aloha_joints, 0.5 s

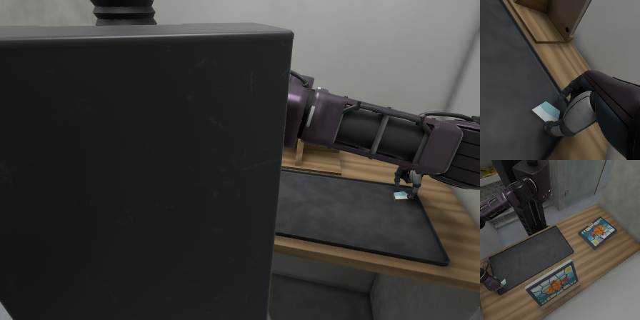R joints 105 125 -121 71 124 -46 -64, 152 -643 855, 3 -1 -100, 99 -13 3, 26, tips 13 12 105, 12 66 106, 5 36 62, -8 33 55, -18 33 50. Torso joints 667. Base. Camera -325 -34 1307, 83 -23 -50, -27 -96 0
[1.830, 2.183, -2.105, 1.235, 2.168, -0.809, -1.125, 0.32, 0.013, 0.012, 0.105, 0.012, 0.066, 0.106, 0.005, 0.036, 0.062, -0.008, 0.033, 0.055, -0.018, 0.033, 0.050, 0.667, 0.000, 0.000, 0.000]

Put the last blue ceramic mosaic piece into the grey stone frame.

[1.872, 2.187, -2.151, 1.214, 2.170, -0.800, -1.151, 0.33, 0.013, 0.012, 0.105, 0.012, 0.066, 0.106, 0.005, 0.036, 0.062, -0.008, 0.033, 0.055, -0.017, 0.033, 0.050, 0.667, 0.000, 0.000, 0.000]
